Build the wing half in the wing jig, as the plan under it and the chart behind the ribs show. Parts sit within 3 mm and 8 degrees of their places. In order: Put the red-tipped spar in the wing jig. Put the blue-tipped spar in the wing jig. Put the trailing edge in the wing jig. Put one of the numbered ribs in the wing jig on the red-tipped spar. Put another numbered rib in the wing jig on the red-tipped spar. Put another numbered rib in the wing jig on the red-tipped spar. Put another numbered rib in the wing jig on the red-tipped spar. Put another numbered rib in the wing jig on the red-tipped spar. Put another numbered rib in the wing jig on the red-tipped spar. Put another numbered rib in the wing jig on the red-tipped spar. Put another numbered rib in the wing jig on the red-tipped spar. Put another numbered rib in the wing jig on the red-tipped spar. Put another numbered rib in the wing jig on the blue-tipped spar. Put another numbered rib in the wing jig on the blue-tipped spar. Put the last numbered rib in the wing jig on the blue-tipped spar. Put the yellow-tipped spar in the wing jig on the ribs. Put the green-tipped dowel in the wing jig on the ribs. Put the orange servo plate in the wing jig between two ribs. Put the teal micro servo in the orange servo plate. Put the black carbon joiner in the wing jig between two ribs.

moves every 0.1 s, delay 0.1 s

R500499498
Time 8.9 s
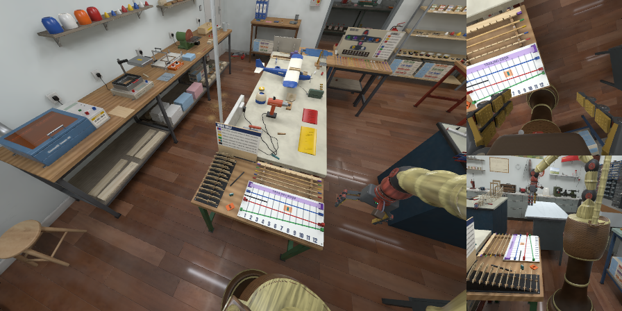C552 R626675308500600500581500441132e571541245

B501504500
B505515500
B510529500
R496498504 B514543500
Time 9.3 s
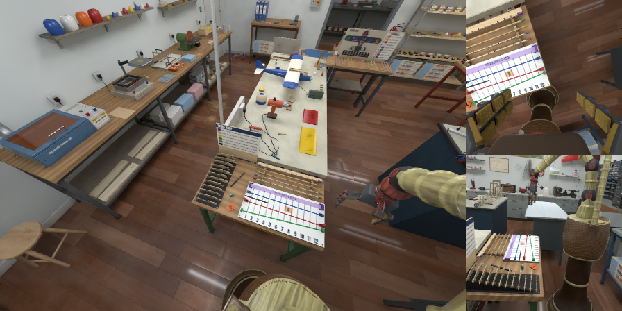C551 R625675309499600500581501441132e569542249

B517552500
B519557499
B519557499
B518552500
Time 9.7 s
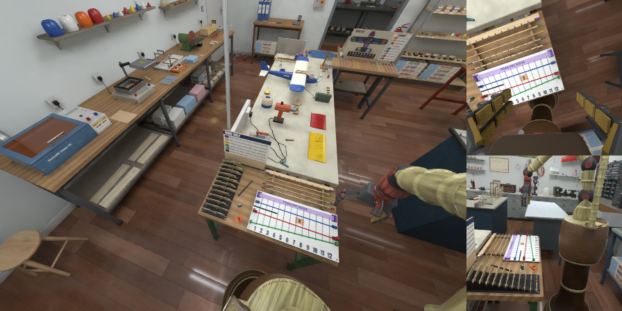C552 R625675308500600499581500441132e573541243

B514543500
B510530500
B505516500
hold
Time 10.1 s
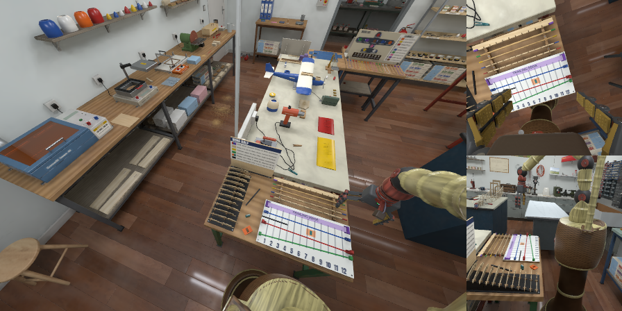C552 R627674306500600499581500441132e573541242

hold
hold
hold
hold
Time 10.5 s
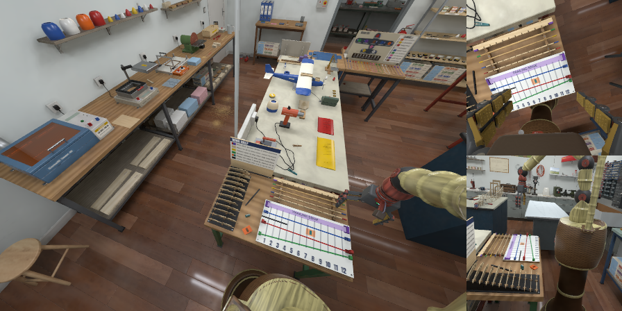C552 R626675308499600500581500441132e570541246

hold
hold
hold
hold
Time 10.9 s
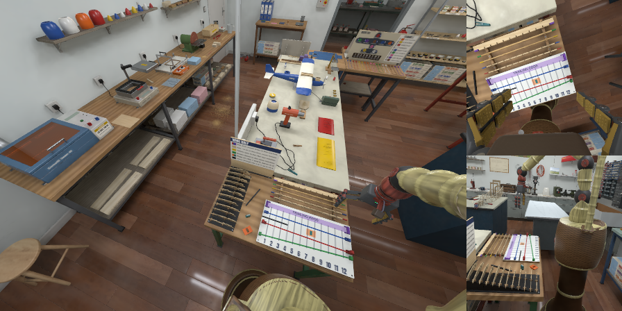C552 R626675308500600499581500441132e571541245

hold
R501501500500497500460
R501504502500494500460
R503508504500489500460
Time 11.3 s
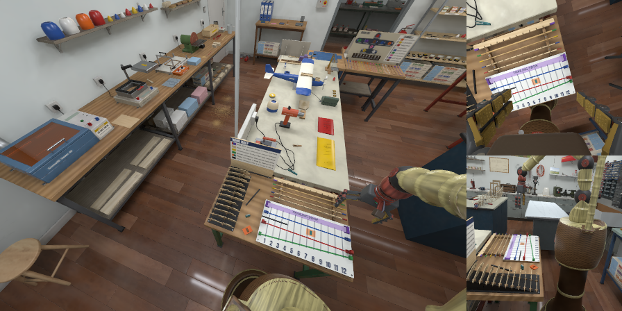C552 R626675308499600499583500444132e571541246

R504510506500486500500
R505513506500483500500
R505514506501482500460
R505513507501481500460
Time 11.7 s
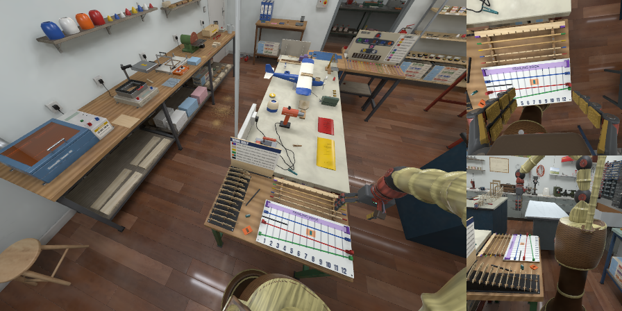C552 R628681311499600499593500463115e574544250

R505513507501482499460
R505513507501482499460
R505514507500481500460
R505513507500481500460
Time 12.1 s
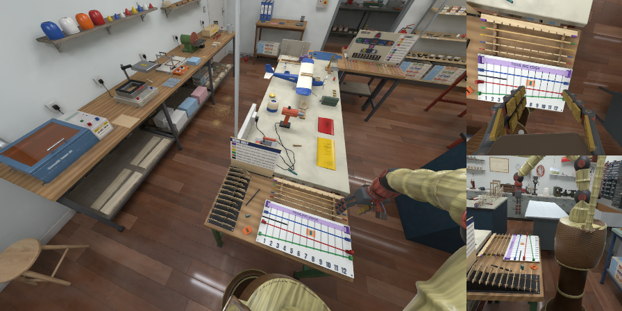C552 R630687315500600500599500489078e578548254

R505514506500482500460
R505514507501482500460
R505514507501482500463
R505513506501481499500
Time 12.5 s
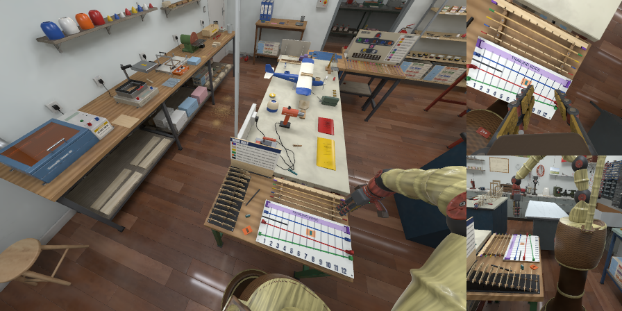C552 R632694318499600500598501519037e583553260

R505513506500481499500
R505513507500482500500
R505514508500482500500
R506513508501481500500
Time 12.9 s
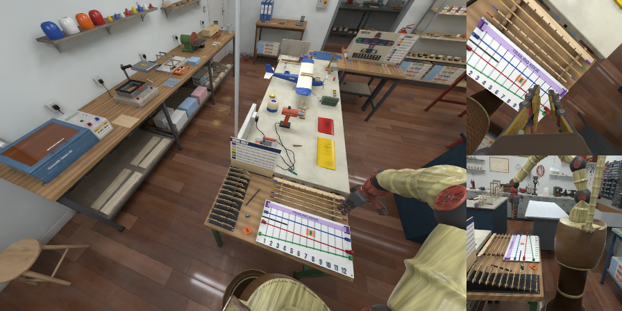C552 R634700321499600499591501542018e585557263

R505514506501481500500
R505513506501482499500
R504513506500482499500
R505513507500481500500
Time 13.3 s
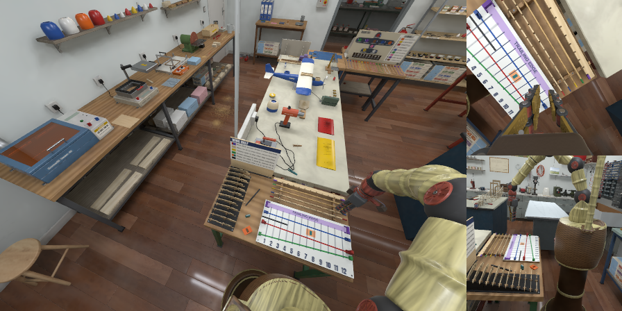C552 R636706325500600500576500565018e588561267

R505514508501481500500
R505514507501482500500
R505513507501482499500
R505513506500482499500
